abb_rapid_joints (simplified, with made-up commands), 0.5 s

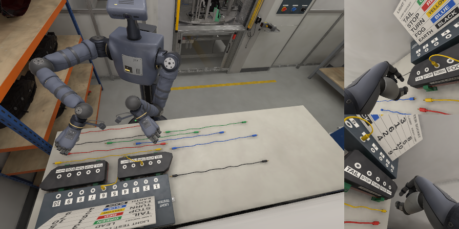R joints 96 24 -107 95 40 -80 66, 645 -127 178, 22 -45 -87, 97 15 16, 7, tips 15 31 125, 15 62 126, 6 44 74, -10 40 66, -21 39 59. L joints 23 -8 -16 123 -58 -115 18, 471 249 178, -3 32 -95, -68 -70 -21, 7, tips 16 -31 125, 15 -62 125, 6 -44 74, -10 -40 66, -22 -39 59. Torso joints 739. Base. Camera 829 400 908, -60 -11 -79, -26 96 6
T_ROB_R: MoveAbsJ [96.0,24.2,-107.1,95.1,39.7,-80.2,65.6], v10, fine, tool0;
T_ROB_R: g_MoveTo 7.1;
T_ROB_R: Set_thumb [15.0,31.0,124.8];
T_ROB_R: Set_index [15.4,62.5,125.5];
T_ROB_R: Set_middle [6.4,43.8,73.9];
T_ROB_R: Set_ring [-9.6,40.2,65.6];
T_ROB_R: Set_little [-21.5,39.0,59.3];
T_ROB_L: MoveAbsJ [22.8,-7.6,-15.6,122.7,-58.0,-115.0,18.2], v10, fine, tool0;
T_ROB_L: g_MoveTo 6.8;
T_ROB_L: Set_thumb [15.5,-31.3,124.7];
T_ROB_L: Set_index [15.3,-62.4,125.0];
T_ROB_L: Set_middle [6.3,-43.8,74.4];
T_ROB_L: Set_ring [-9.9,-39.9,65.6];
T_ROB_L: Set_little [-21.6,-38.7,59.4];
Set_torso [739.5];
Set_base [0.0,0.0,0.0];

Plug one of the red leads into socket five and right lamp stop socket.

T_ROB_R: MoveAbsJ [95.3,27.6,-114.9,99.7,31.7,-80.1,60.9], v150, fine, tool0;
T_ROB_R: g_MoveTo 7.0;
T_ROB_R: Set_thumb [14.9,31.1,124.8];
T_ROB_R: Set_index [15.5,62.1,124.8];
T_ROB_R: Set_middle [6.3,43.9,74.0];
T_ROB_R: Set_ring [-9.7,40.4,65.5];
T_ROB_R: Set_little [-21.1,38.9,59.0];
T_ROB_L: MoveAbsJ [16.5,-3.2,-21.4,121.6,-61.8,-115.5,6.5], v100, fine, tool0;
T_ROB_L: g_MoveTo 6.3;
T_ROB_L: Set_thumb [15.4,-31.4,124.7];
T_ROB_L: Set_index [15.4,-61.8,124.8];
T_ROB_L: Set_middle [6.2,-43.8,74.6];
T_ROB_L: Set_ring [-9.9,-40.0,65.5];
T_ROB_L: Set_little [-21.5,-39.2,59.3];
Set_base [0.2,0.0,0.0];
